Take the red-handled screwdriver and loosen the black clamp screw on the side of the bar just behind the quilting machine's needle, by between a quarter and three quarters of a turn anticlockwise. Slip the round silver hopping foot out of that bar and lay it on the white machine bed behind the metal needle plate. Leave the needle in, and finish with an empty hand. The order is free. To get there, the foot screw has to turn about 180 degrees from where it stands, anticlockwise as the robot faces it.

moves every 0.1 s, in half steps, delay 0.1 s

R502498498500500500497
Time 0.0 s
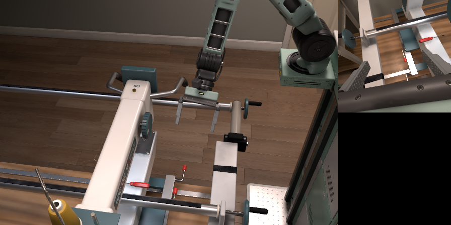C545 R513718452475567430404491525110e557601509

R496498496504504496500
R487496489511508491492
R481496484517514485500
R479496482521518484495
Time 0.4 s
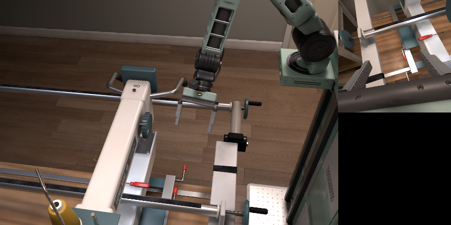C545 R510718451476573436405495531102e559599507

R481496482521520484500
R483498483523522484495
R485500487523526486500
R487502487523528490495
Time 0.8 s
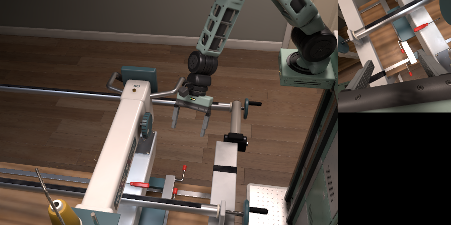C545 R506718447476585453411500545092e562598498

R491506489523528492500
R491510489522530496495
R491514493522532500500
R490516495520532506495
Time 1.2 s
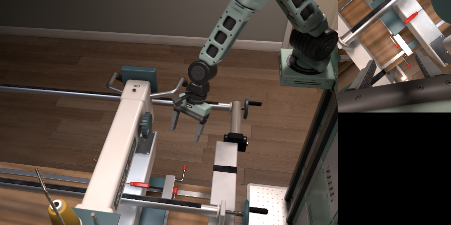C545 R503720445471592474422494563082e570599477

R492518495517532509500
R490524497513534513495
R488526497511532519500
R488526499506530523495
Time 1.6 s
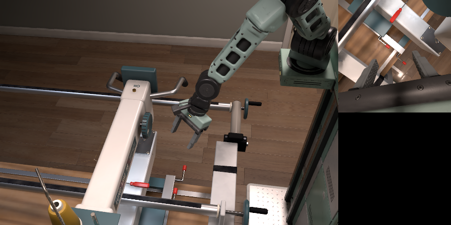C545 R500725445458590491441480578072e577605459

R488526499502528524500
R488528499500526526495
R486530497498526526500
R486528497494524526496
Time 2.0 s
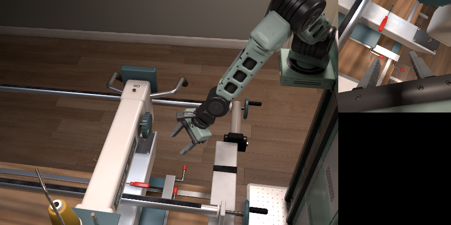C545 R497731444441581502462471588062e575611453

R486526497492522527500
R488528497490520529494
R490530497488518529500
R488530501486518529496e476554474
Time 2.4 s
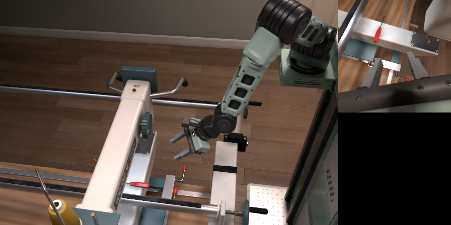C545 R494738444427568506483472595052e568619452

R490530501486518529500
R492528503486516529494e476558476
R493528508484516529500e458560493
R493530511482516531496e447564506
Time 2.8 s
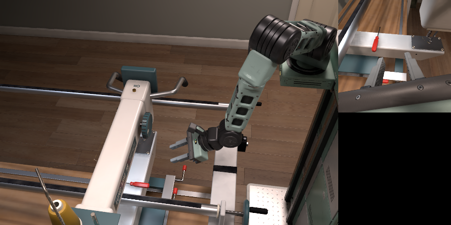C545 R492744444415552509500482598042e562631447

R493528513484516531500e447568510
R497528516484514529496e436572527
R499522518486512527500e424570550
R500518520488510525500e423570564
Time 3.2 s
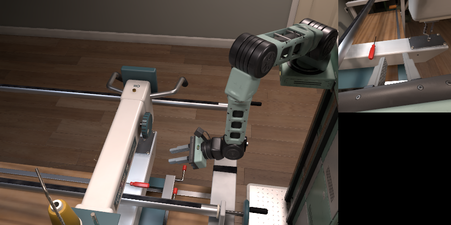C545 R491750448407534514513495599034e548646453

R501510514493506517500e450548546
Re478522522
hold
hold
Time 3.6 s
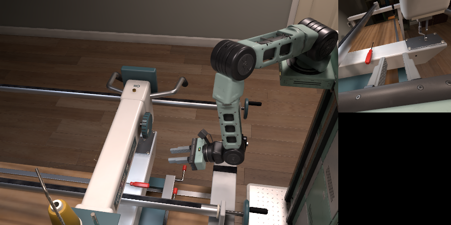C545 R491752449405528516516500599034e541653459

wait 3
R504496500
hold
hold
R500500496500500502503
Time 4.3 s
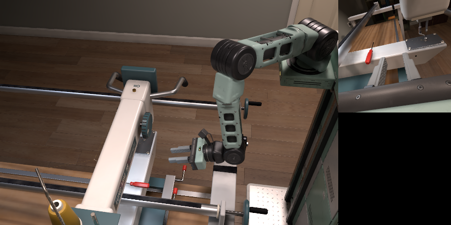C545 R491752450405528515516500599034e541652459

R491508487496496506500e489522507
R484518475493490509506e481544515
R475526466491484515500e477564518
R469530455491480517508e476572522
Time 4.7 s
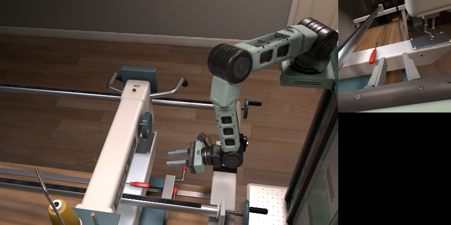C545 R487755445403521508509505599040e538661462

R464526451492478519500e478570526
R460516449498478520500e482568525
R458502449507478519500e484548523
R456490452513480517500
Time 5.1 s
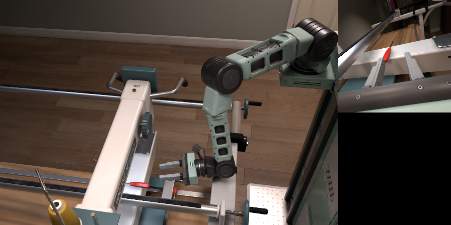C545 R477759433401507491492505600042e534674467

R457492464511486511500
R460500477508492507500e483530539
R465506491e480530545
R468506499e490522525
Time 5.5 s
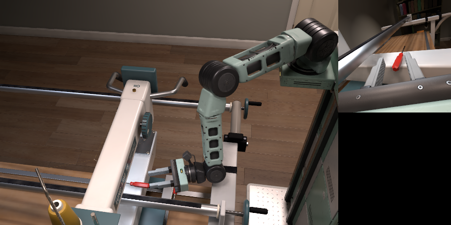C545 R469759429401503487487500599042e532680472

R484502495e500506502
R496502500e500504500
hold
hold
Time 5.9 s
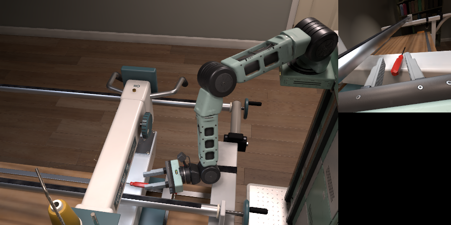C545 R467760428401503487487500599042e532681472

R488510499
R474520496
R472522496
R478516496
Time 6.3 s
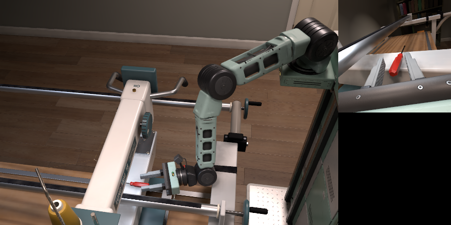C545 R462763428401503487487500599042e532685472

R490508499
R498502500
hold
R502498500500500500460
R502498500500500500460
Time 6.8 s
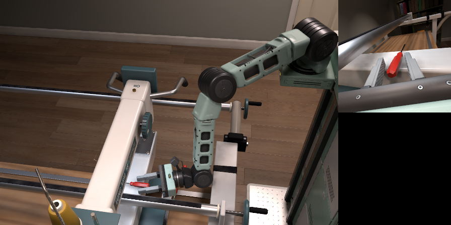C545 R461765428401503486486500599042e533687472

R502498500500500500460
R502498500500500500470
hold
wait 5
R511486509500502500500
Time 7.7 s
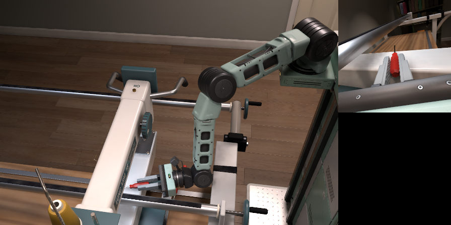C545 R461765428401503486486500599017e533687472

R522476522500504498500
R535476541502510496500
R544482558504516496500
R553484570504520494500e491468517
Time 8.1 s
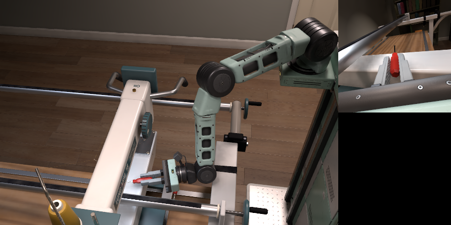C545 R466761434401505492492499600017e530680476

R560484579504522494500e490468521
R562482579502520498500
R560484575500516502500
R555486570498514504500e492494521
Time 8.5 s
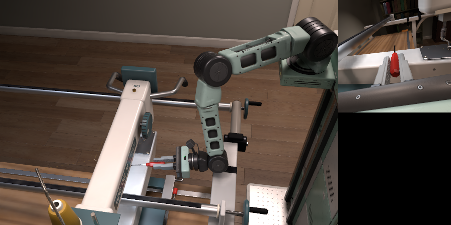C545 R478758450401508505505497600017e528675481

R549488562498512504500
R544490554498512504500
R539490545498510504500
R531492537498508504500
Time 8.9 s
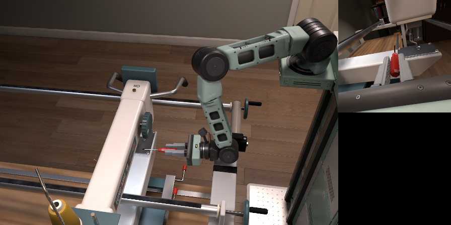C545 R488756463401507514514499599017e527675485

R524494528498506504500
R515496515
R506498504
hold
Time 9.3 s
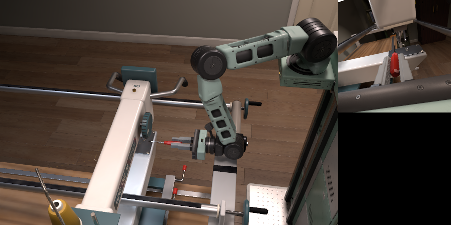C545 R492755468402505517517500599017e526676487

hold
R497498512
R492496523
R486496525
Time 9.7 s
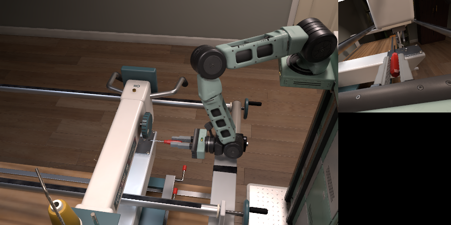C545 R491755471402505517517500599017e526675489

R485498517
R485500509
R490500503e500496496
R494500500
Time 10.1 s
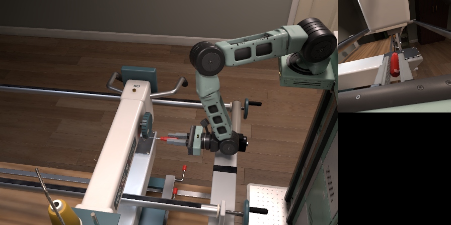C545 R488755473402505517517500599017e525674490

R496500498
R498500500
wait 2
R500500500
R502500500
hold
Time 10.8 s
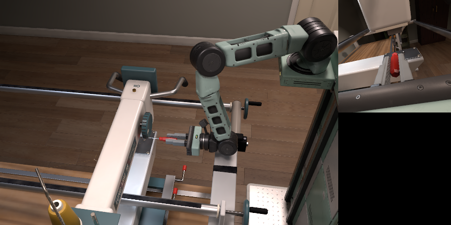C545 R487755473402504517517500599017e526674490

hold
R500500500
R498498500
hold
R498498500500500498500
hold
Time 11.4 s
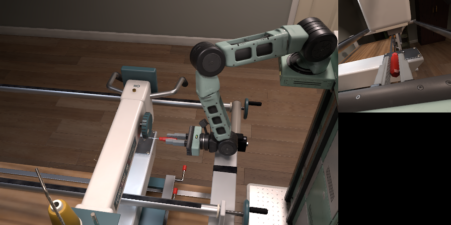C545 R487755473402505517517500599017e526674490

hold
hold
R498496500
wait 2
R498496500
